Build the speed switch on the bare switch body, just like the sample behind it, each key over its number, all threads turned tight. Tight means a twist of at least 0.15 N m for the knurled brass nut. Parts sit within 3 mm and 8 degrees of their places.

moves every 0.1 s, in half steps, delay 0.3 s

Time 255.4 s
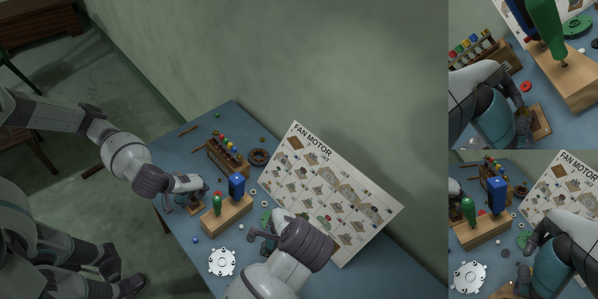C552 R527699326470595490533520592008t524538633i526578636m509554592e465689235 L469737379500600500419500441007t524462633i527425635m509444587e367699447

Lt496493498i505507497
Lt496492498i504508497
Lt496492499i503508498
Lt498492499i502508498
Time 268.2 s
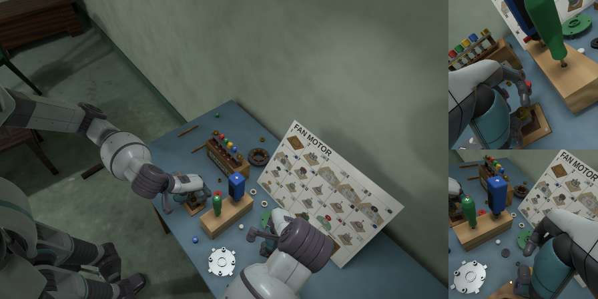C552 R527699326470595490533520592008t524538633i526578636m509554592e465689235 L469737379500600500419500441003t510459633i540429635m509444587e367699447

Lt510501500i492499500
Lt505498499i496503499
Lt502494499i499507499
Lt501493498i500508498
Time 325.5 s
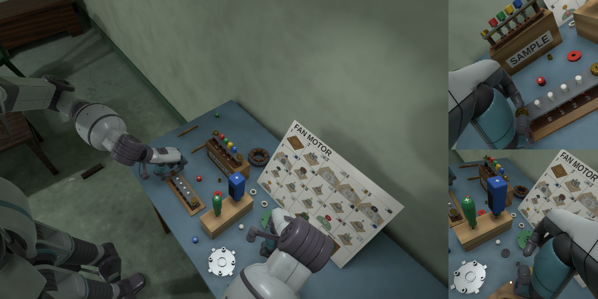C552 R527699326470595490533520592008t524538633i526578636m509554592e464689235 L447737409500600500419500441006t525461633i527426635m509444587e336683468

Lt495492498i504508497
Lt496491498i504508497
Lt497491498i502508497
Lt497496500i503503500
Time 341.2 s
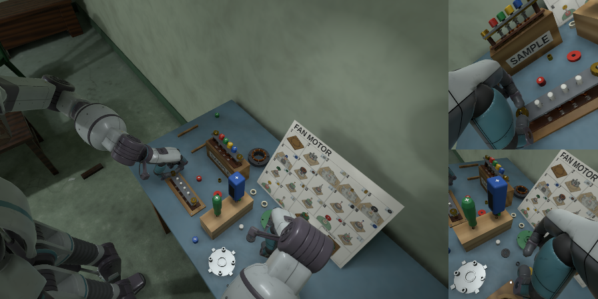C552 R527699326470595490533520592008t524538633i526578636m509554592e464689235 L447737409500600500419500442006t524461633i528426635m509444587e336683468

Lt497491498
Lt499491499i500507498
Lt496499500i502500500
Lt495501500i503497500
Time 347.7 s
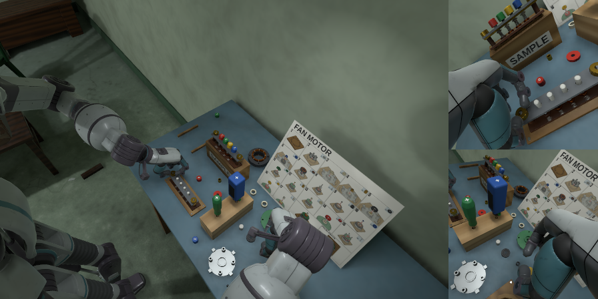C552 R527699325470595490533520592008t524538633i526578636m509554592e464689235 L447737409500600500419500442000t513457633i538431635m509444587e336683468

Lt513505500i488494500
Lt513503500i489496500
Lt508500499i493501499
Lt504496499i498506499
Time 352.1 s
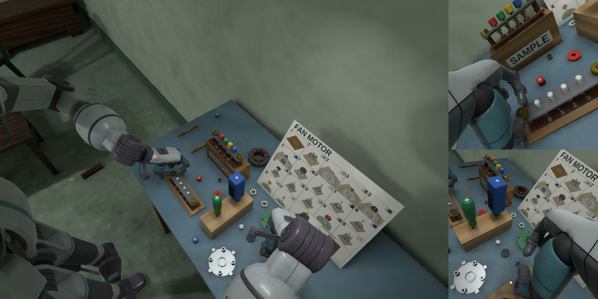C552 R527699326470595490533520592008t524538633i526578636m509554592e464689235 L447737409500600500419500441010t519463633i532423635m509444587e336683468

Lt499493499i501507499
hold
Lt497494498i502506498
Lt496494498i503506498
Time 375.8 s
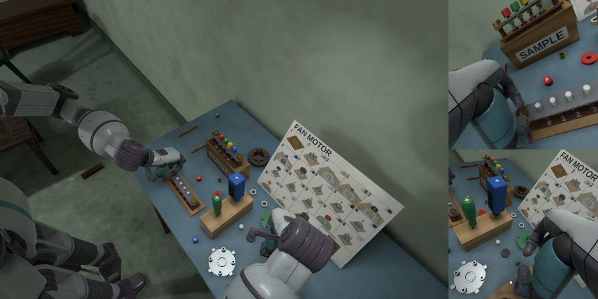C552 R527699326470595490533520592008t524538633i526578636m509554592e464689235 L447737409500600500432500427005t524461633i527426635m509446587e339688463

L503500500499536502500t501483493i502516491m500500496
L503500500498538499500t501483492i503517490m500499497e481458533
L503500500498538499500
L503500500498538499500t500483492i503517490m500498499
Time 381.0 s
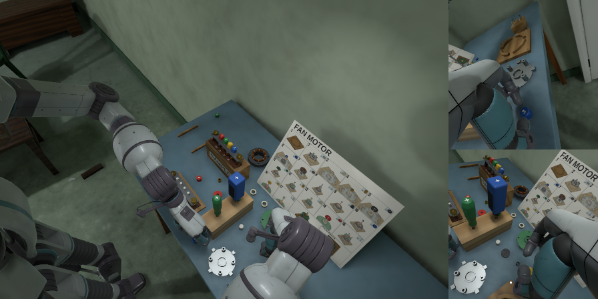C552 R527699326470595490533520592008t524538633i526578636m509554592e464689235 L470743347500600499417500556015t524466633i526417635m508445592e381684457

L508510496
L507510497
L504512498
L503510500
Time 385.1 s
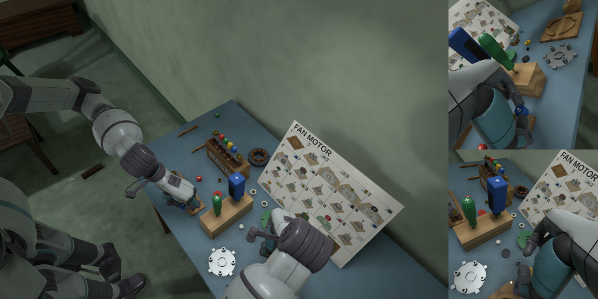C552 R527699326470595490533520592008t524538633i526578636m509554592e464689235 L461729372500600499401500514006t524462633i527425635m509445581e363683465

L510516537503482500500
L506510516
L502502504
hold
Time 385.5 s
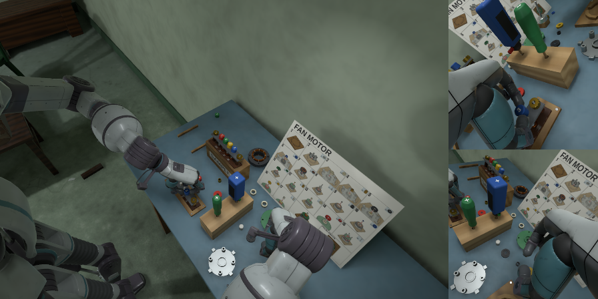C552 R527699326470595490533520592008t524538633i526578636m509554592e464689235 L464732386499600500400499491006t524462633i527425635m509445581e356683467

L500500500500500500500
hold
L500502500
L497504500
L497508500
L497510500
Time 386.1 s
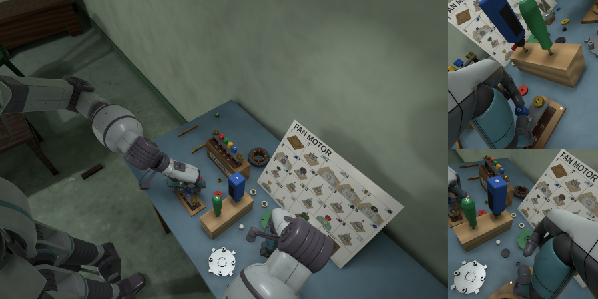C552 R527699326470595490533520592008t524538633i526578636m509554592e464689235 L464732386500600500401500490006t524462633i527425635m509445581e356683466

L500512500
L500512500
L500512500
L500512500
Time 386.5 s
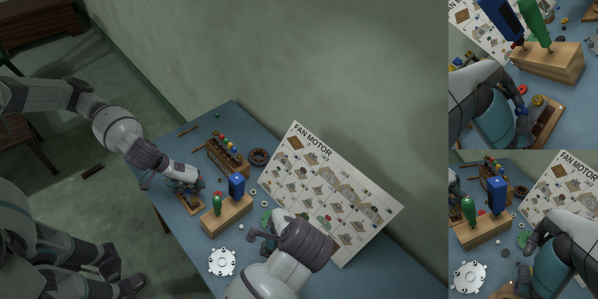C552 R527699326470595490533520592008t524538633i526578636m509554592e464689235 L464733387500600500401500490006t524462633i527425635m509445581e355683466

L500512500
L500512500
L500508500
hold
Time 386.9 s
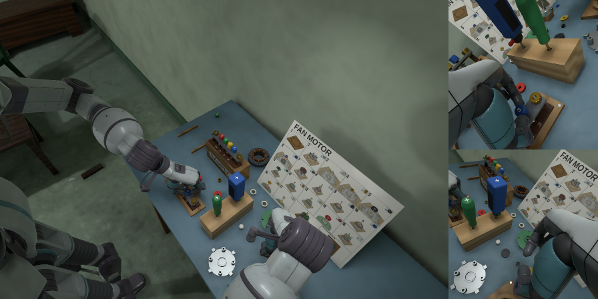C552 R527699326470595490533520592008t524538633i526578636m509554592e464689235 L464736387500600500401500490006t524462633i527425635m509445581e355684466

L500502500
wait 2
Lt501498500i500502500
Lt500499500i500501500
Lt500501500i500499500
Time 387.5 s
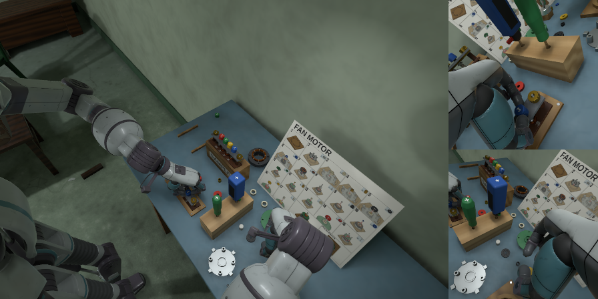C552 R527699326470595490533520592008t524538633i526578636m509554592e464689235 L464737387500600500401500490006t524461633i527425635m509445581e354684465

hold
Lt500501500i500499500
Lt500502500i500499500
Lt500505501i499496500
Lt500505500i499495500
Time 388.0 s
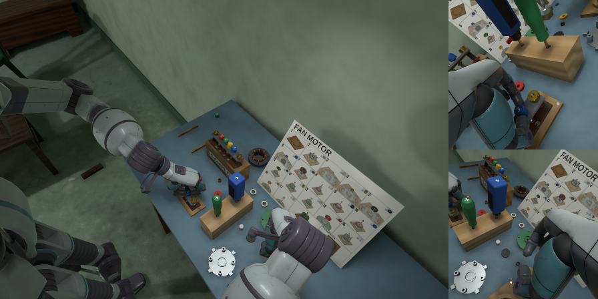C552 R527699326470595490533520592008t524538633i526578636m509554592e464689235 L464737387500600500401500490008t524463633i527424635m509445581e354684465

Lt500502500i499495500m500501504
Lm500500507
L500498500m500500508
L499492502i500499500m500500507
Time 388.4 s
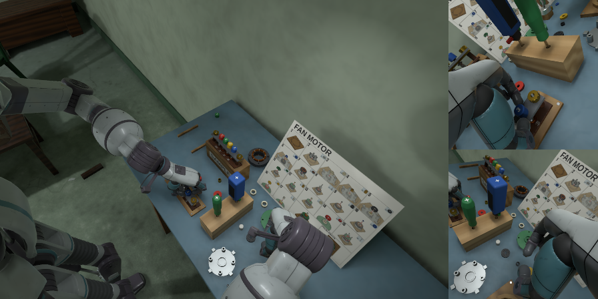C552 R527699326470595490533520592008t524538633i526578636m509554592e464689235 L464737387500600500401500490015t524467633i526420635m509445581e354684465

L496482502
L494472505m499500503
L485466511500502500500
L470466525500504500500e473468530
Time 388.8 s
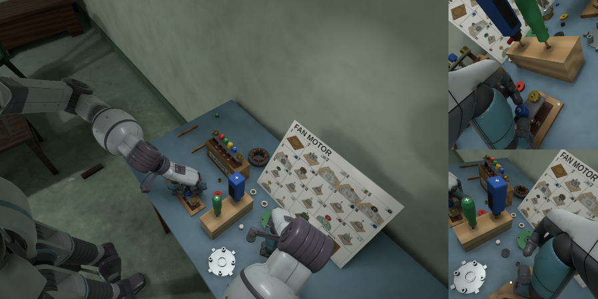C552 R527699326470595490533520592008t524538633i526578636m509554592e464689235 L464736387500600500401500490015t524467633i526418635m509446591e354684465

L452470540500506500500e450454543
L435478557500508500500
L422488567499510502500
L413500573499512502500
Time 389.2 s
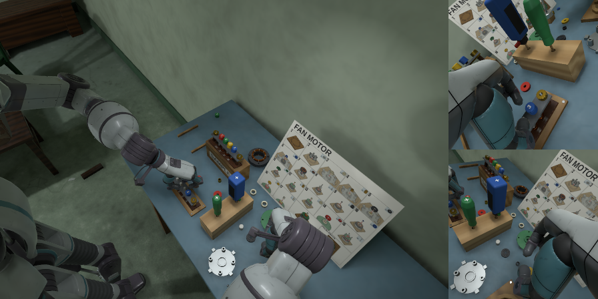C552 R527699325470595490533520592008t524538633i526578636m509554592e464689235 L460730390500600501400500491015t524467633i526417635m508446593e352681469

L412506572499512502500
L412512572499512502500e384410535
L413514573500512500500e390404527
L413518573500512500500e393404519
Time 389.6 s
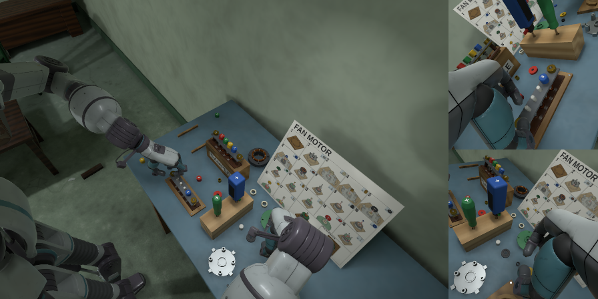C552 R527699326470595490533520592008t524538633i526578636m509554592e464689235 L444728404500600501400500499015t524467633i526417635m508446593e333668478

L412524572497510500500
L414528572497510500500
L420532568499510502500
L432540557499510502500
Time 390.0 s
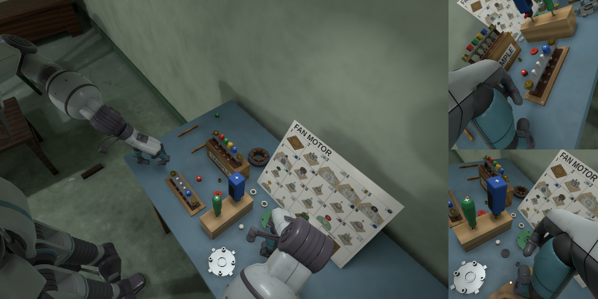C552 R527699326470595490533520592008t524538633i526578636m509554592e464689235 L427731418500600501400500507015t524467633i526417635m508446593e310650484

L447544546499508502500
L466540530
L481530516500502500500
L493516507
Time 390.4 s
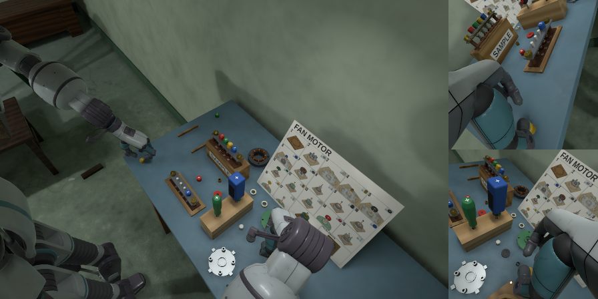C552 R527699326470595490533520592008t524538633i526578636m509554592e464689235 L412738431500600500401500514015t524467633i526417635m508446593e294635484

hold
hold
hold
L503502500
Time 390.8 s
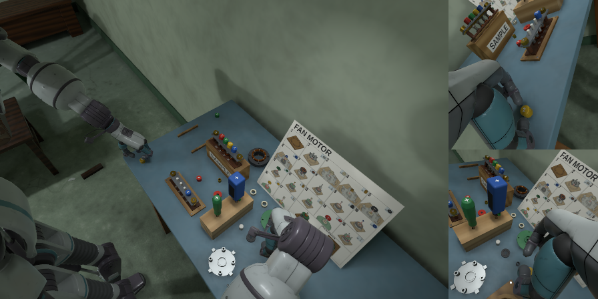C552 R527699326470595490533520592008t524538633i526578636m509554592e464689235 L408743434500600500401500515015t524467633i526417635m508446593e291633483

L506504499
L508506499
L508506499
L508508499
L508508499
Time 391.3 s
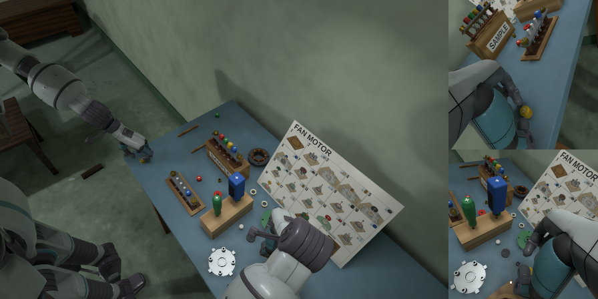C552 R527699326470595490533520592008t524538633i526578636m509554592e464689235 L409744434500600500401500515015t524467633i526417635m508446593e292633483

L507508497
L506508499
L503510500
L500512500
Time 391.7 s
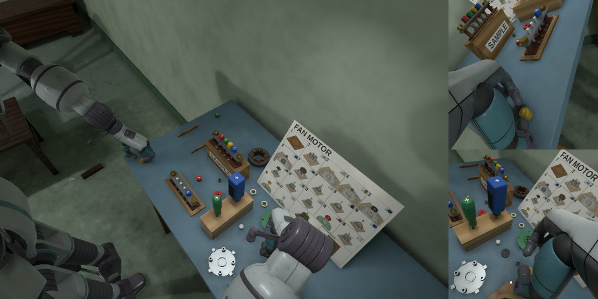C552 R527699326470595490533520592008t524538633i526578636m509554592e464689235 L410745434500600500401500515015t524467633i526417635m508446593e293636483

L500512500
L500512500
L500510500
L500510500
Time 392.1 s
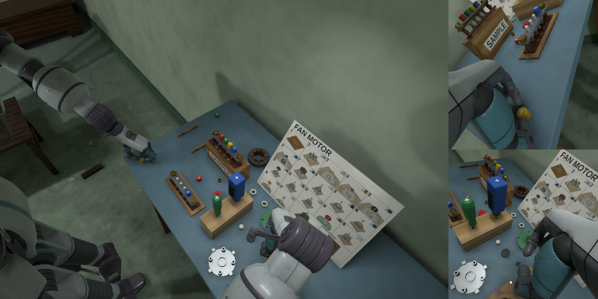C552 R527699326470595490533520592008t524538633i526578636m509554592e464689235 L411747434500600500401500515015t524467633i526417635m508446593e294637483

L500510500
L500512500
hold
L498498499i499499501
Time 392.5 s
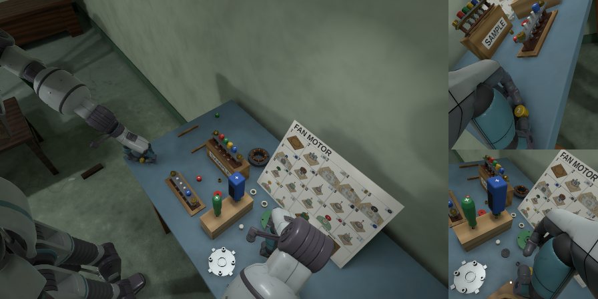C552 R527699326470595490533520592008t524538633i526578636m509554592e464689235 L411750434500600500401500515015t524467633i526417635m508446593e295639483

Li499499502
hold
hold
hold
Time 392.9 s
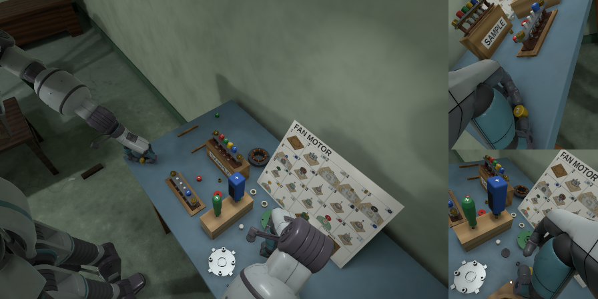C552 R527699326470595490533520592008t524538633i526578636m509554592e464689235 L411750433500600500401500515015t524467633i526417635m508446593e295639483

hold
L500502503t500497500i500503500
L502502504t500495500i501505500
hold
Li501505500
Li500505500
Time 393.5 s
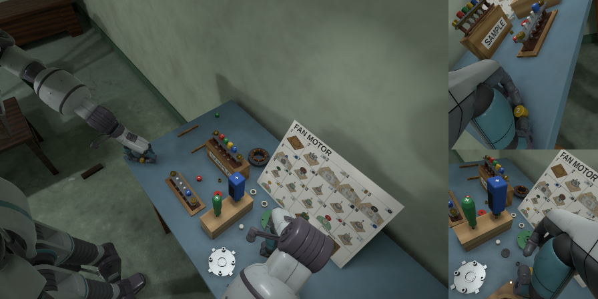C552 R527699326470595490533520592008t524538633i526578636m509554592e464689235 L411750434500600500401500515011t524464633i526420635m508446593e295639483

Lt500499500
Lt500502500i500500499
L500500500t500499499i500501499m501500496
L501494498
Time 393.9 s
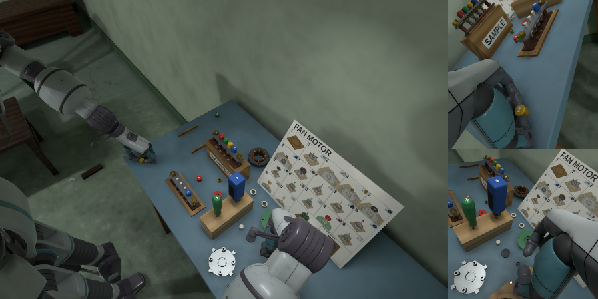C552 R527699326470595490533520592008t524538633i526578636m509554592e464689235 L411750434500600500401500515007t524462633i527424635m508446593e295639483

L501484498t500496499i500503500m500500496
L505468496500498500500m500500496
L509456494500494500500i501503499m500500496
L520446482500484500500i501504499m500500496
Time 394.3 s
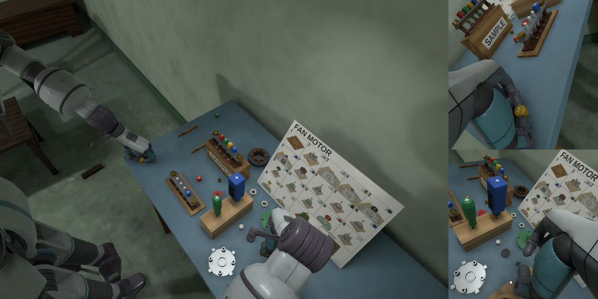C552 R527699326470595490533520592008t524538633i526578636m509554592e464689235 L411749434500600500401500515007t524462633i527424635m509446589e295639483

L530446472500476500500t501497499m500500496
L542454461500468500500m500500496
L550466457500464500500m500499497
L553476454500462500500
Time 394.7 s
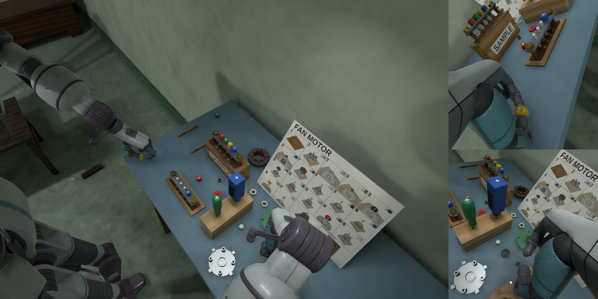C552 R527699326470595490533520592008t524538633i526578636m509554592e464689235 L414740432500600500400500508006t524462633i527425635m509446585e294637483

L553482454500462500500e564584487
L553484454501462498500
L554486455503462500500
L553488454502460501500
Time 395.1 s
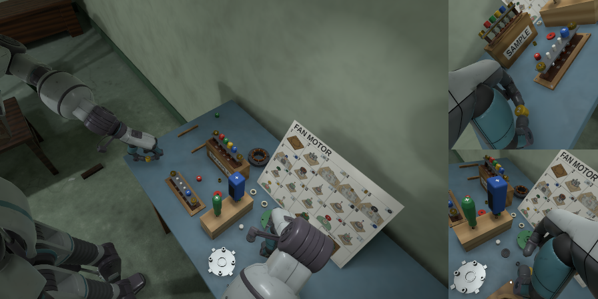C552 R527699326470595490533520592008t524538633i526578636m509554592e464689235 L423733423500600499401500483006t524462633i527425636m509445581e301648482

L553488454502460501500
L553490454502462501500e595594453
L553492454502462501500e599590448
L553492454503462500500e602586440
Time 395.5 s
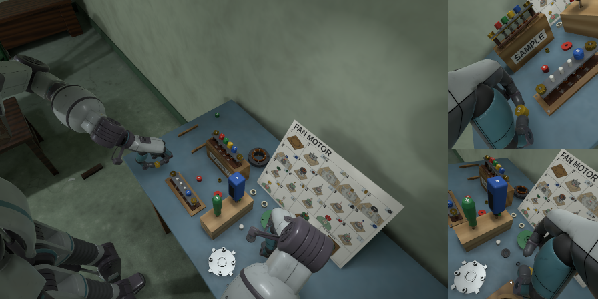C552 R527699326470595490533520592008t524538633i526578636m509554592e464689235 L434730414500600499410500457006t524462633i527425636m509445581e316666477

L553494454503460500500e600582432
L554498452502460501500e601574424
L554502452502462501500e599568421
L553506454502462501500e593560419
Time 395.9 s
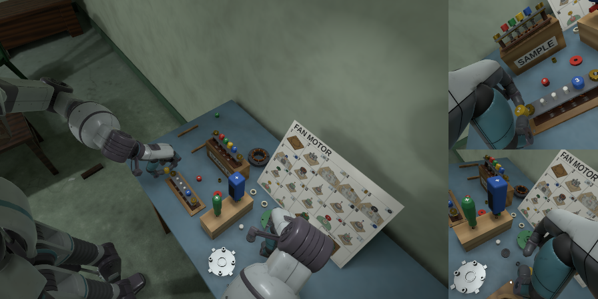C552 R527699326470595490532520592008t524538633i526578636m509554592e465689235 L444728405500600499424500435006t524462633i527425636m509445581e334684467

L550508454502464501500e583560412
L543502464503474500500e538576382
L526506474502482501500e490592353
L512508484502486501500e469586350
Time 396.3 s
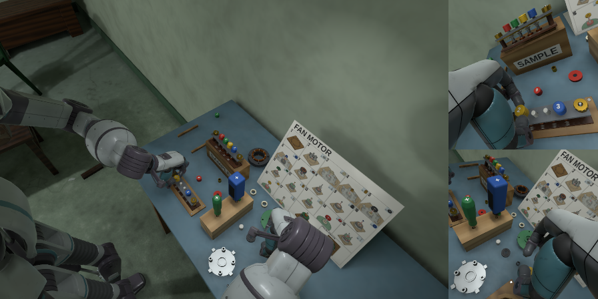C552 R527700326470595490532520592008t524538633i526578636m509554592e464689235 L454728396500600499444499417006t524462633i527425636m509445581e352698452

L504514491e475554394
L502522497
L503520502
L500512503503500500500
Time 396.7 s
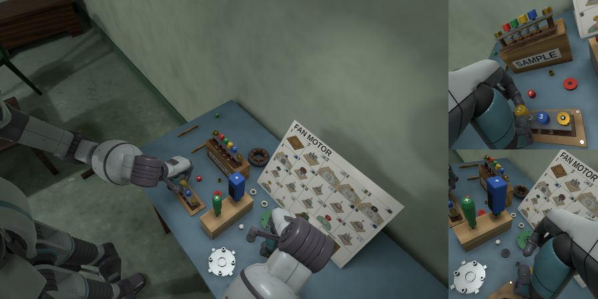C552 R527699326470595490533520592008t524538633i526578636m509554592e464689235 L459729392500600498456498410006t524462633i527425636m509445581e355713426

hold
L500500497
hold
hold
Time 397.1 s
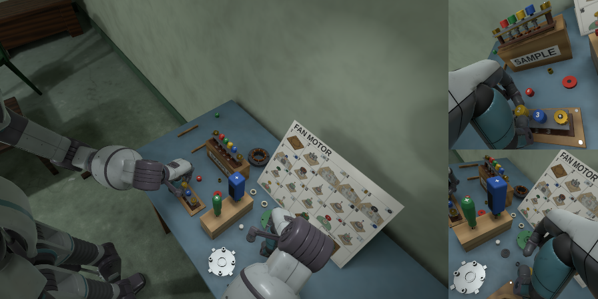C552 R527699326470595490533520592008t524538633i526578636m509554592e464689235 L459732392500600500456500410006t524462633i527425636m509445581e352717420

hold
L500502500
L500504500
L500506500
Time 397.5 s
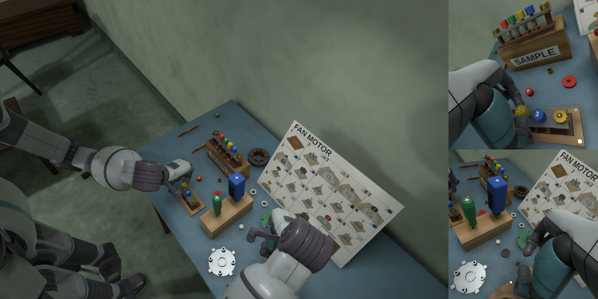C552 R527699326470595490533520592008t524538633i526578636m509554592e464689235 L459732391500600500456500410006t524462633i527425636m509445581e352717420

L500508500
L500510500
L500512500
L500512500
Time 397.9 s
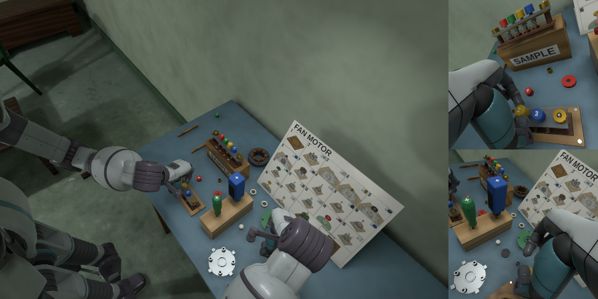C552 R527699326470595490533520592008t524538633i526578636m509554592e464689235 L459733391500600500456500410006t524462633i527425636m509445581e352717420

L498512499
L498512499
L500512500
hold
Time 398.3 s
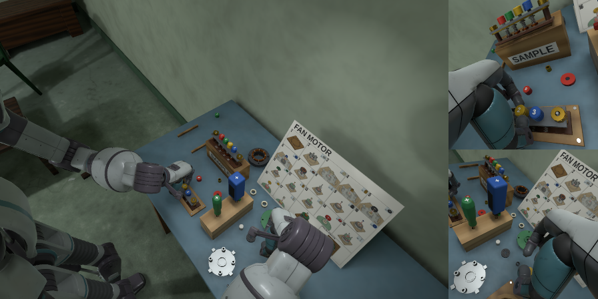C552 R527699326470595490533520592008t524538633i526578636m509554592e464689235 L460735391500600500456500410006t524462633i527425636m509445581e351717420

L500504500
hold
hold
hold
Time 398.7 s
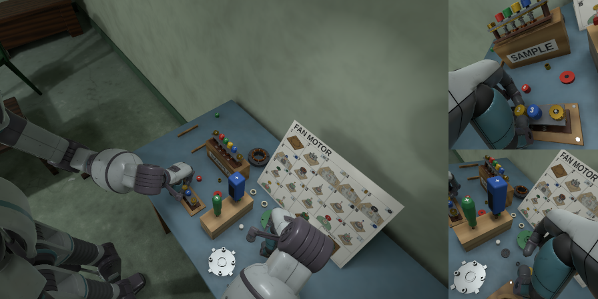C552 R527699326470595490533520592008t524538633i526578636m509554592e464689235 L459737391500600500456500410006t524462633i527425635m509445581e350717419

hold
Lt500498500i500502499
Lt500499500i500501500
Lt500501500i500499500
hold
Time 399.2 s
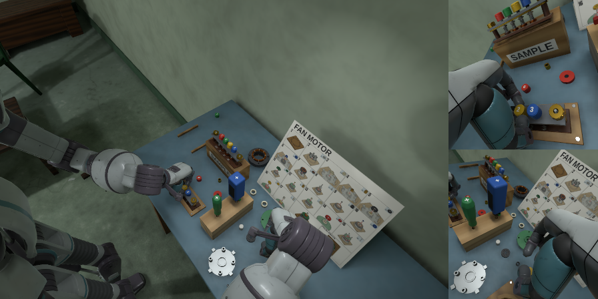C552 R527699326470595490533520592008t524538633i526578636m509554592e464689235 L459737391500600500456500410006t524461633i527426635m509445581e350717419

Lt500501500i500499500
Lt500502500i500499500
Lt500505501i499496500
Lt500506500i499493499m500501504
Lt500503500i499494500m500500507
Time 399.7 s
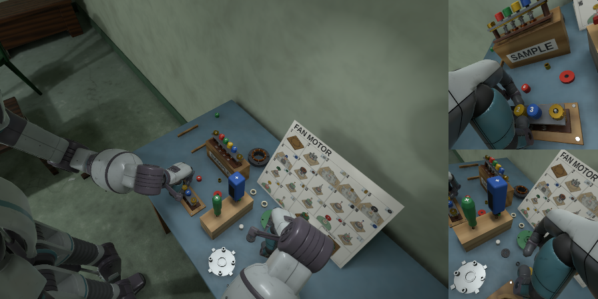C552 R527699326470595490533520592008t524538633i526578636m509554592e464689235 L459737391500600500456500410008t524463633i527424636m509445581e350717419

Lt500499500m500501509
L500498500t500498500m500500507
L500490500m500500505
L500480503
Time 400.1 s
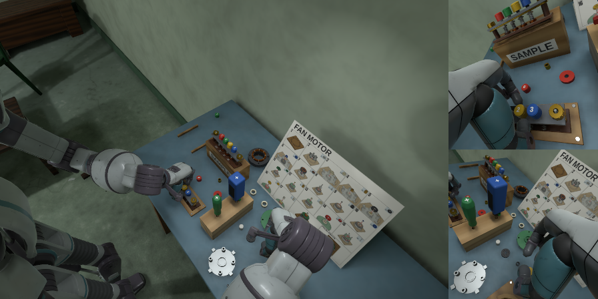C552 R527699326470595490533520592008t524538633i526578636m509554592e464689235 L459737391500600500456500410016t524468633i526417635m509445587e350717419

L499468504500502500500
L499462512500506500500m500500501
L497464525503518500500e495480545
L497474542504528501500e478470568
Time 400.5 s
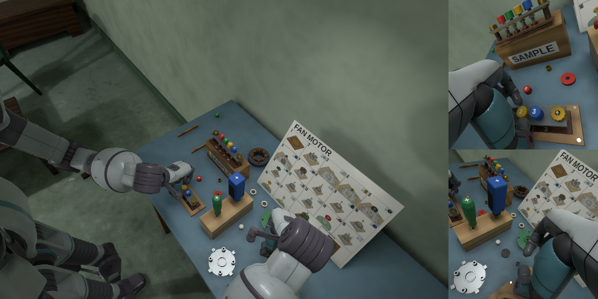C552 R527699326470595490533520592008t524538633i526578636m509554592e464689235 L459734392500600500456500410015t524466633i526417636m509446592e350717419

L494484557506534499500e461464583
L493492561504538498500e450460584
L493496561504540498500e444456585
L496494561504540498500e445448584
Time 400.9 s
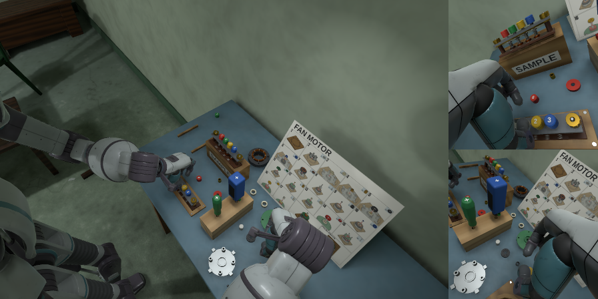C552 R527699325470595490533520592008t524538633i526578636m509554592e464689235 L459728398500600502444502417015t524466633i526417636m509446593e350714427

L494498560506540499500
L495500563506540499500
L495502563504540498500
L497502562504540498500
